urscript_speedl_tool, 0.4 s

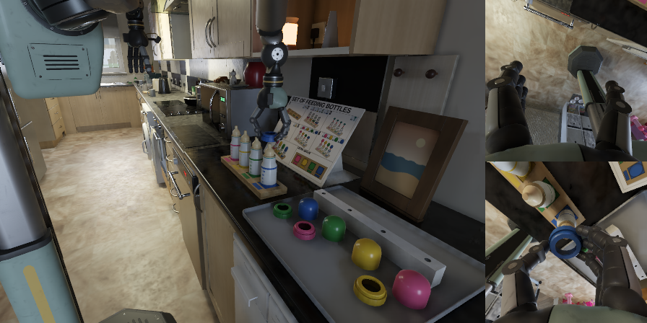R 87 216 778, -1 100 1, 98 1 -22, 50, tips 0 -35 144, 23 23 147, 0 33 146, -23 22 146. L -411 31 1103, 0 100 1, 63 1 -77, 126, tips 0 76 145, 23 -74 147, 0 -74 147, -23 -74 147. Base. Camera 1331, 0 37 93, 100 0 0

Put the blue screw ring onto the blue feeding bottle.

speedl(in_tool([-0.003, 0.003, 0.010, -0.02, 0.00, 0.00]), a=5) # right
rq_move(184) # right
set_thumb([0.000, 0.000, 0.000]) # right
set_index([0.000, 0.000, 0.000]) # right
set_middle([0.000, 0.000, 0.000]) # right
set_ring([0.000, 0.000, 0.000]) # right
speedl(in_tool([0.000, 0.000, 0.000, 0.00, 0.00, 0.00]), a=5) # left
rq_move(0) # left
set_thumb([0.000, 0.000, 0.000]) # left
set_index([0.000, 0.000, 0.000]) # left
set_middle([0.000, 0.000, 0.000]) # left
set_ring([0.000, 0.000, 0.000]) # left
set_base([0.000, 0.000, 0.000])
